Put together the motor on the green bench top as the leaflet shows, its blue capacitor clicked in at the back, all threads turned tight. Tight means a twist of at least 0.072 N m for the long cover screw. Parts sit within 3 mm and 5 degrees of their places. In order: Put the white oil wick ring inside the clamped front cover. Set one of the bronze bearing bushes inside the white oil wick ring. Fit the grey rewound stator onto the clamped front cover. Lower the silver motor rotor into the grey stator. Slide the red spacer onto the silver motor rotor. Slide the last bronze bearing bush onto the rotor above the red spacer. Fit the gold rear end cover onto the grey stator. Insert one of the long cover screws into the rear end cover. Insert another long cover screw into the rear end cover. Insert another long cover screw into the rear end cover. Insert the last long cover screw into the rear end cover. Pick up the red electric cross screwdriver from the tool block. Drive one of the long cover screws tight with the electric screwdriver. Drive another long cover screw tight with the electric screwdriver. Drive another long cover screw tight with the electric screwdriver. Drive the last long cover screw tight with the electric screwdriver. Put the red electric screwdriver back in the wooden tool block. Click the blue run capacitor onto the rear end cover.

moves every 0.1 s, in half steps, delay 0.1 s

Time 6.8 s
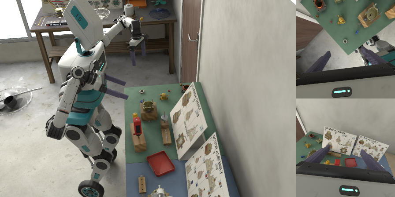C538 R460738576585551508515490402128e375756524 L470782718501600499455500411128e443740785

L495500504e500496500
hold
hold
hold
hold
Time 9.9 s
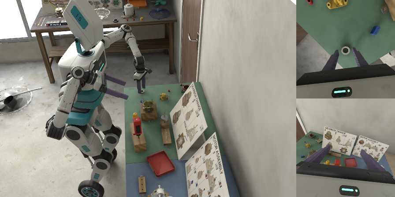C538 R460738576585551508515490402128e374756524 L472851718500600500456500410058e445760784

hold
L500500500
hold
L500500500500500500475
hold
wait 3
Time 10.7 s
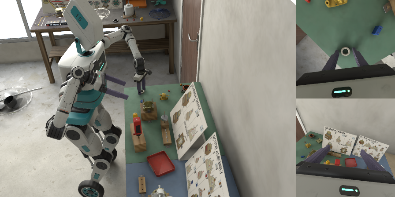C538 R460738576585551508515490402128e374756524 L472852718500600500456500410041e445760784

hold
hold
hold
L500482500
L500460500
L502438493
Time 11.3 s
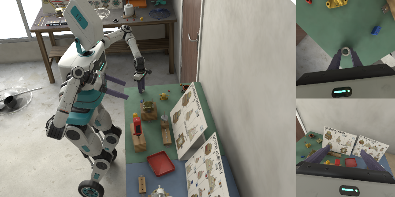C538 R460738576585551508515490402128e374756524 L472846718500600500456500410036e444758785

L505426479
L510436447e545484471
L515454415e578488439
L519462403e584498422
L521464401e576498418
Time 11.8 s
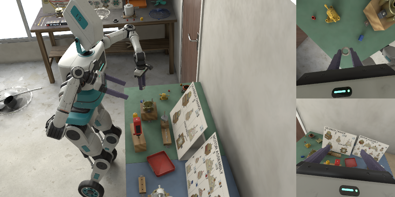C538 R460738576585551508515490402128e375756524 L475832702500600501456501410036e458755774

L519466401e567492417
L519464401
L521464401
L521464401
L519464401
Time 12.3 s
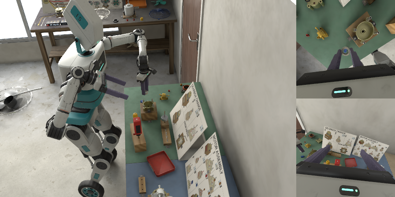C538 R460738576585551508515490402128e375756524 L481822674500600501456500410036e474753749

L519468401
L519480408
L516496422
L510516453
L504528483
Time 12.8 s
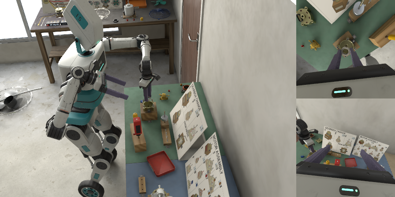C538 R460738576585551508515490402128e375756524 L485820652500600501456500410036e479751727

L501520497
hold
L500502500
hold
hold
hold
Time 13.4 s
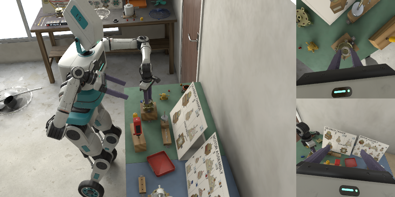C538 R460738576585551508515490402128e375756524 L485822652500600500456500410036e479753727

L500512504
L498524507
L498530505
L498530501
L500530500
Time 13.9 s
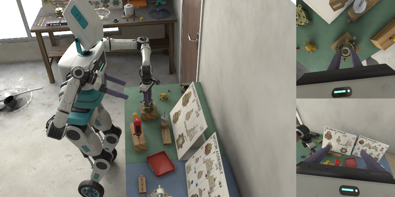C538 R460738576585551508515490402128e375756524 L485828653500600500456500410036e479756728

L500528500
L500522500
L500514500
L500510500
L500510500
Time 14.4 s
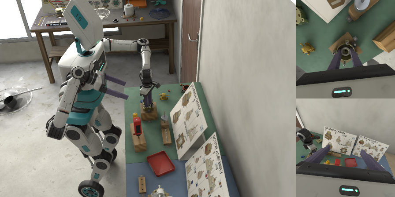C538 R460738576585551508515490402128e375756524 L485833653500600500456500410036e479759727

hold
hold
hold
L500500500500500500510
L500500500500500500504
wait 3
